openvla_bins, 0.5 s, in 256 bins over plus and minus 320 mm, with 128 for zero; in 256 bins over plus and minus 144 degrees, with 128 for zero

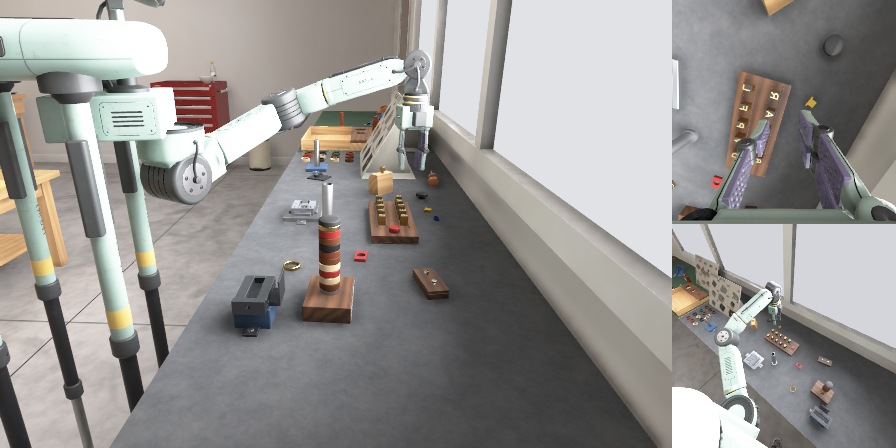R 199 -164 1190, -1 94 35, 97 -7 22, 37. Base. Camera 417, 0 -93 -36

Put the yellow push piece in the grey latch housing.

146 152 138 128 153 138 80 128 128 128
